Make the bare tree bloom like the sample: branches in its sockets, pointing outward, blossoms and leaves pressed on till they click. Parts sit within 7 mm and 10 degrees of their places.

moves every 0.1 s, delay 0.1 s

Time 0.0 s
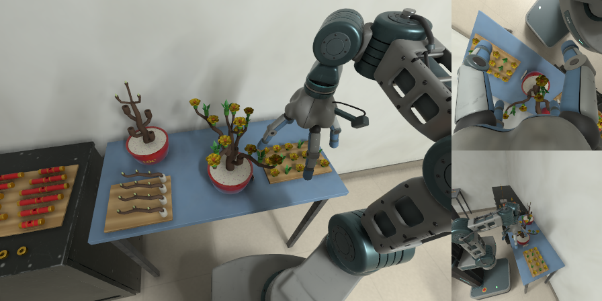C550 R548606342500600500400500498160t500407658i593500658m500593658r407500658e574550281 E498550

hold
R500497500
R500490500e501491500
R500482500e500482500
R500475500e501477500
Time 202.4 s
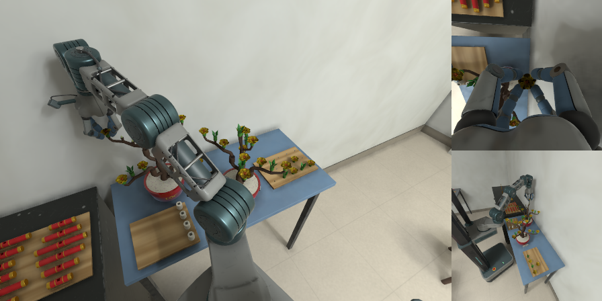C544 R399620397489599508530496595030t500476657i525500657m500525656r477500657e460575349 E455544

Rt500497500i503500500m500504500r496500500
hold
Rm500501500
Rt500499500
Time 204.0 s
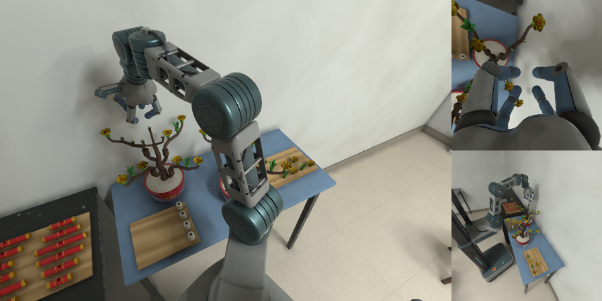C544 R433604402471590532514471595038t500471656i527500657m500528657r472500657e502555333 E455544

R554496512504491491500t500499501i501500501m500501501r499500501
R554497512506490491500i502500500r499500500
R554498512506490491500m500502501r498500501
R554499512505490491500i502500500
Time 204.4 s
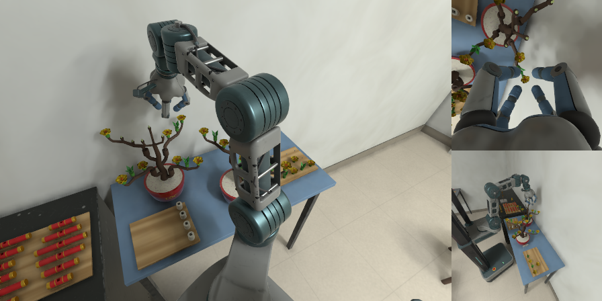C544 R456602407478591535496464593039t500470658i528500657m500528657r472500657e513554329 E455544

R553501512504489490500
R554503511503489489500t500501500
R553503511502489488500i499500500m500499500r502500500
R554505511501489489500i500500501m500500499r501500500e514501500
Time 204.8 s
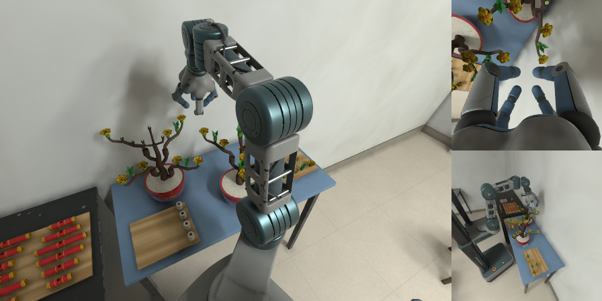C544 R480603412485592537476461589039t500470658i529500657m500529658r471500658e521553325 E455544

R554507511500489489500m500501500e515501501
R554508510500488489500m500501500
R553509509499488490500t500501500i499500500m500500501
R552513508497488490500m500499500
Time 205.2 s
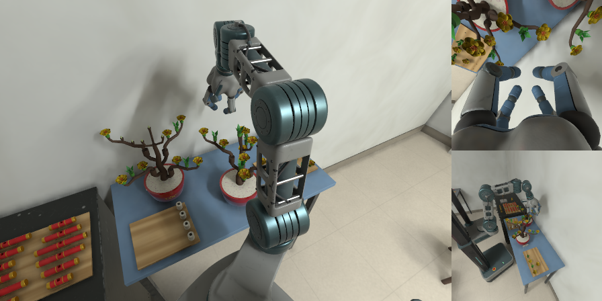C544 R502606416493593535455466582039t500471658i529500658m500529657r472500658e527553325 E455544

R552516508496488491500m500499500
R550521506494488492500
R548525504492488492500
R546530501491487493500
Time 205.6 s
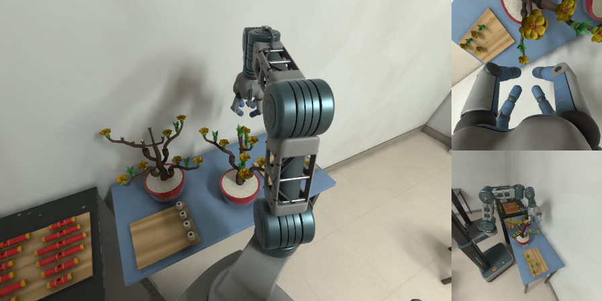C544 R524614419500596527437479575037t500472658i528500658m500528658r472500658e531554328 E455544

R543534499490487495500
R540537497490488497500
R537540495490488498500
R532544493490488499500
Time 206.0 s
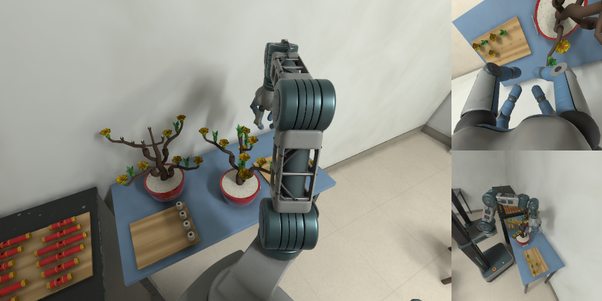C544 R542629417502599513423493564037t500472658i528500658m500528658r472500658e536558336 E455544

R530546491490488500500t500501500i499500500m500499500r501500500
R527547490493488500500e517514514
R525548489496489500500e518513508
R524548488499490500500
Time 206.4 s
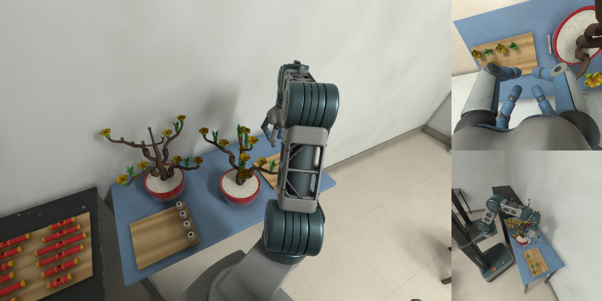C544 R555648413501600501413500549036t500473658i528500658m500528658r472500658e543563343 E455544

R523548488500490500500
R522548489500490500500
R520547490500491500500
R516542492501494500500
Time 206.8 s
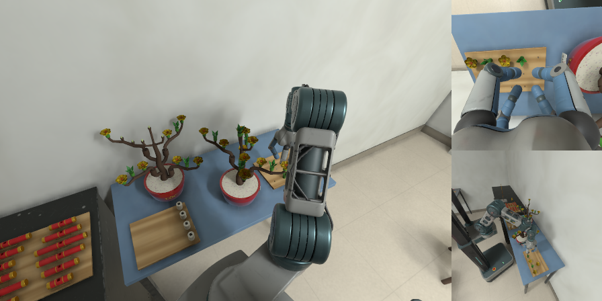C544 R564669408500600499407500536036t500473658i527500658m500528658r473500658e550568347 E455544

R512533494501496500500
R506518497
R502506499
hold
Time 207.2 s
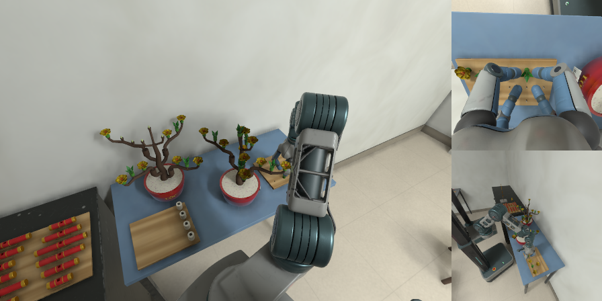C544 R568681406500600500405500531036t500473658i527500658m500528658r473500658e554573350 E455544

hold
R499507500
R499515500
R499519500
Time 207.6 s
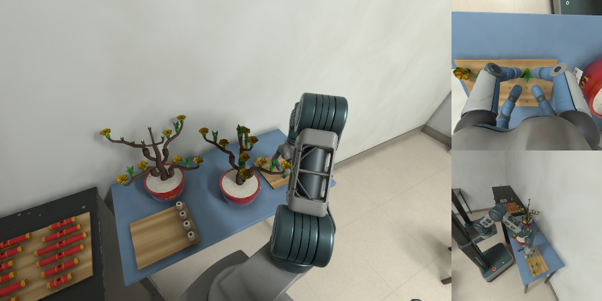C544 R568683406500600500405500531036t500473658i527500658m500528658r473500658e554573350 E455544

R500519500
R500518500
R500515500
R499508500
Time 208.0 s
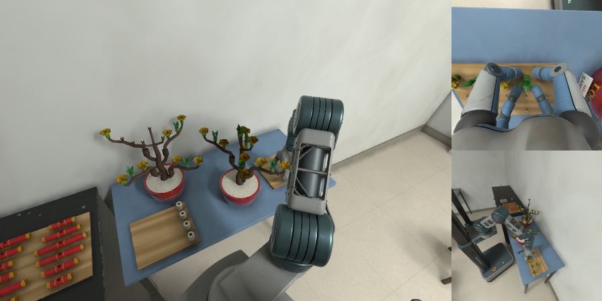C544 R568691406500600500405500531036t500473658i527500658m500528658r473500658e555577354 E455544

hold
hold
R500500500t500505500i494500500m500495500r505500500
hold
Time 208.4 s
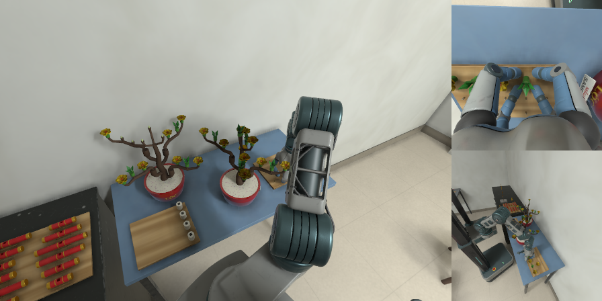C544 R568692406500600500405500531035t500473658i527500658m500527658r473500658e555578354 E455544

Rt500505500i494500500m500495500r505500500
Rt500505500i494500500m500495500r505500500
Rt500505500i494500500m500495500r505500500
Rt500505500i494500500m500495500r505500500
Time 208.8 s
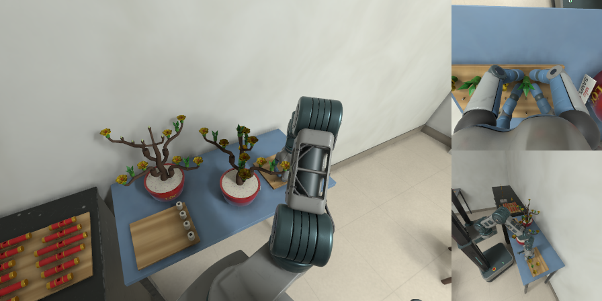C544 R568692406500600500405500531022t500480658i520500658m500521658r479500658e555578354 E455544

Rt500505500i494500500m500495500r506500500
Rt500505500i494500500m500495500r506500500
Rt500506500i494500500m500495500r506500500
Rt500502499i497500499m500498499r502500499
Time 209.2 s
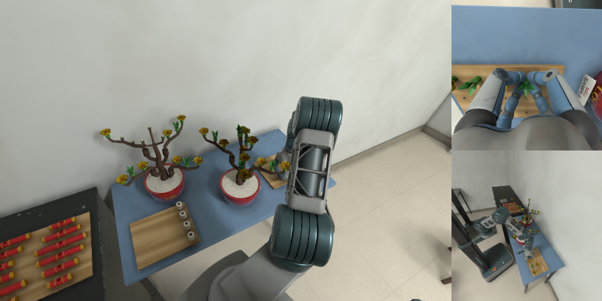C544 R568692406500600500405500531012t500485658i514500659m500516658r484500659e555578355 E455544

Rt500504497i492500496m500494497r507500496
Rt500507495i488500493m500489494r512500493
R500499500t500509495i486500492m500487493r514500492
R500492501t500508496
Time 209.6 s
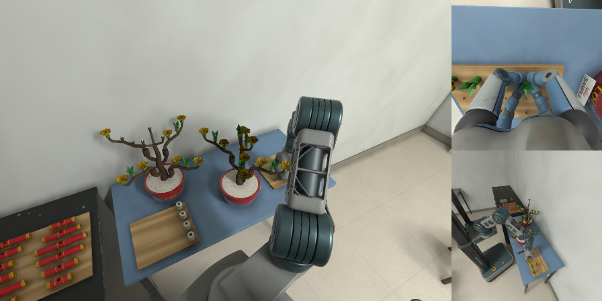C544 R568692406500600500405500531009t500486657i513500658m500515658r485500658e555578354 E455544

R499484501
R495475502500502500500r512500494
R490468504500505500500
R483460508499508500500e488486489
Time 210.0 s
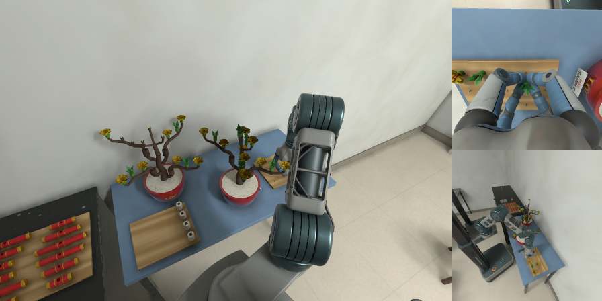C544 R567684407500600500406500533009t500487657i512500658m500514657r486500657e554575352 E455544

R477454510499511500500
R474452512500513501500
R472452513500514501500
R472453513499515501500
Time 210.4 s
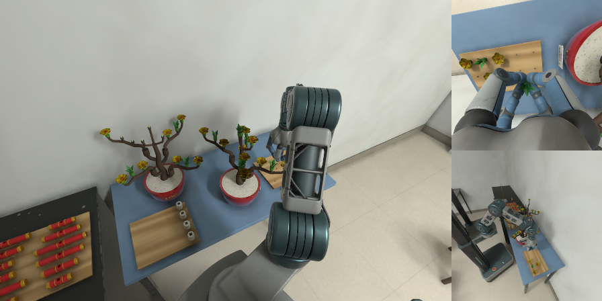C544 R557664411500600501412499548008t500487657i512500658m500514657r486500657e548568348 E455544

R472454513499515501500
R470455513499515501500
R469455512500516502500
R466457511503517502500
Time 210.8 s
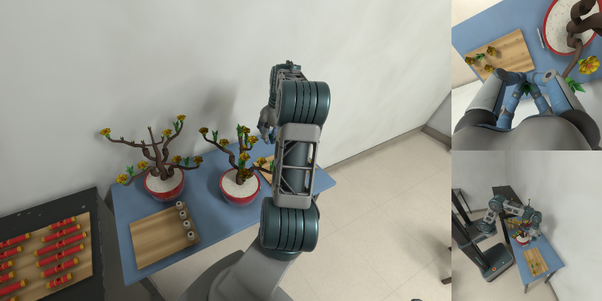C544 R545645417498600500425499566008t500487657i512500658m500514657r486500657e540564347 E455544

R465460508506516502500
R462464505508516503500e489489484
R460467503508516504500
R458470501508517506500
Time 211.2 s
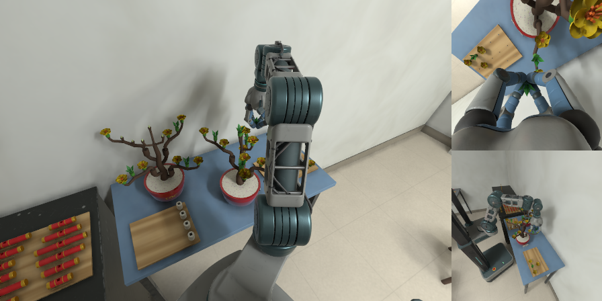C544 R530628420496599510444490582008t500487657i512500658m500514657r486500657e534560343 E455544

R455472500507517507500
R453475497505517507500
R451478495504517507500
R449481493503517508500
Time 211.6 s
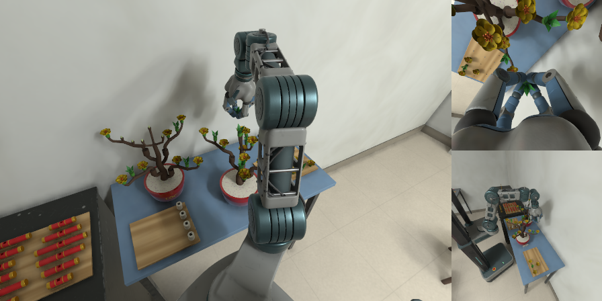C544 R510617420491597521467477592008t500487657i512500658m500514657r486500657e528556336 E455544

R447484492502517509500
R447487490501517509500
R446489489500517509500
R446491488499516509500
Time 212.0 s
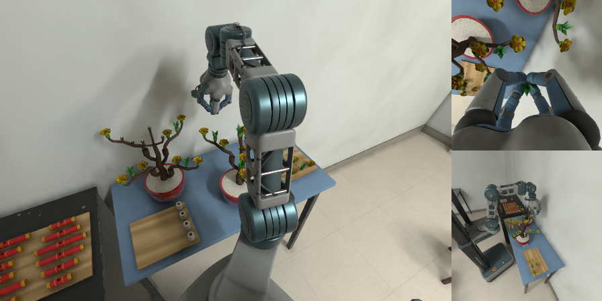C544 R488610417486595527494472596008t500487657i512500658m500514657r486500657e521554332 E455544

R446492488498516509500
R446493488499516509500e486500500
R446493487499515510500e486500499
R447494487499515511500e484500499
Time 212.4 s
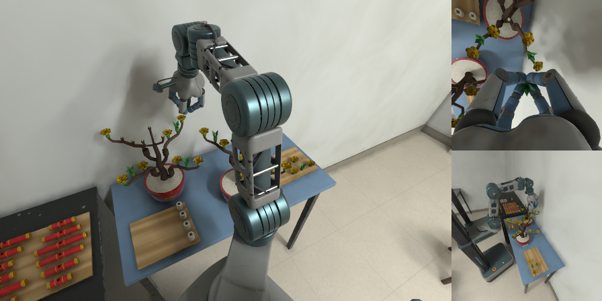C544 R465607412480594529520475595008t500487657i512500658m500514657r486500657e514554331 E455544

R446496487498514510500e481500500
R445498487497514509500e477501504
R446499487495513507500
R450501487492512504500
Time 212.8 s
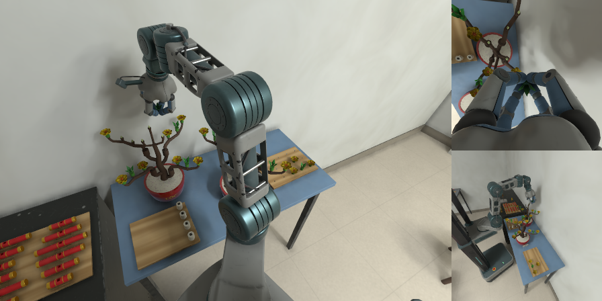C544 R442605407473591530542483589008t500487657i512500658m500514657r486500657e506554331 E455544

R455503489490510500500
R461505491488509495500
R465506492487508492500
R467508493487507489500e445530532
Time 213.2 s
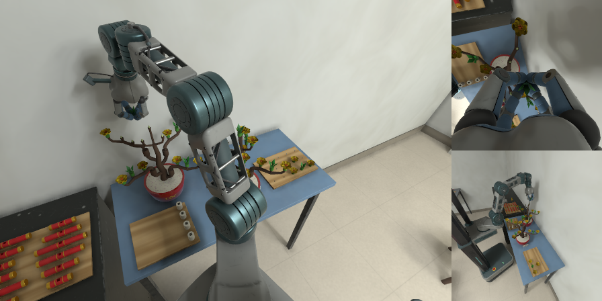C544 R423607402480596519555495583008t500487657i512500658m500514657r486500657e490557339 E455544

R469511494487506488500e439536528
R473516494489505489500e442533521
R477518494491504491500
R488512497495502494500
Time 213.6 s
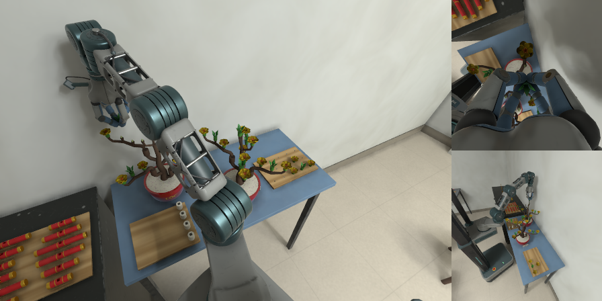C544 R412612399496600503562500579008t500487657i512500658m500514657r486500657e466570350 E455544

R497505499
hold
R501499500t500506497m499488494
hold
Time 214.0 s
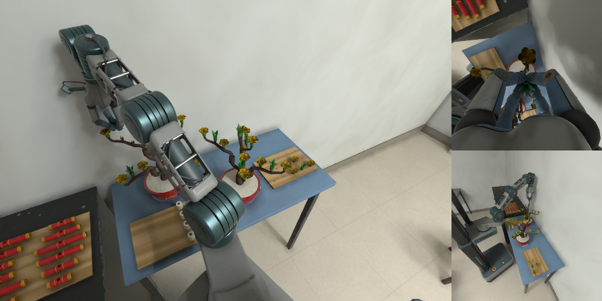C544 R410614398500600500563500578008t500487657i512500658m500514657r486500657e458574352 E455544

hold
R500505500
R499511501
R498513501
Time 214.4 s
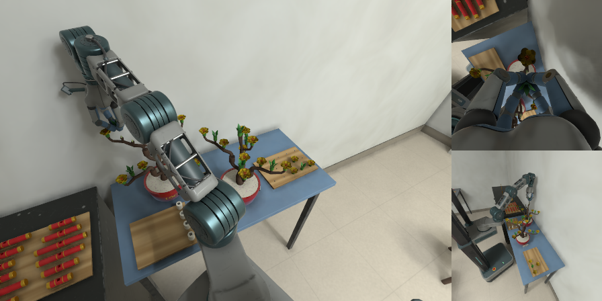C544 R409615398500600500563500578008t500487657i512500658m500514657r486500657e459574352 E455544

R498513500
R500513500
R501513501
R500512500
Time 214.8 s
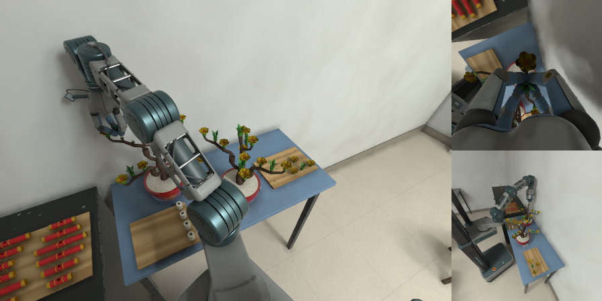C544 R409621399500600500563500578008t500487657i512500658m500514657r486500657e460574352 E455544

R500510500
R499506500
R500502500
hold
